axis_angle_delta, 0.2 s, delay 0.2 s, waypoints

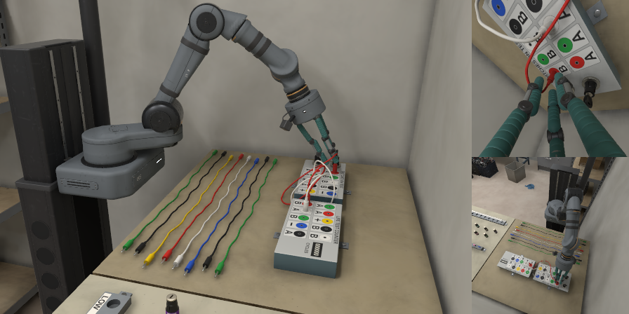R 663 181 905, 50 2 -87, -86 -5 -50, 24. Base. Camera 670 -971 1340, -23 90 -36, 97 25 1

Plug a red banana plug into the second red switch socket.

position: -2.0 -1.0 3.8; rotation: 0.03 -0.72 0.70 0.9; gripper: 1.4
base: 0.0 0.0 0.0
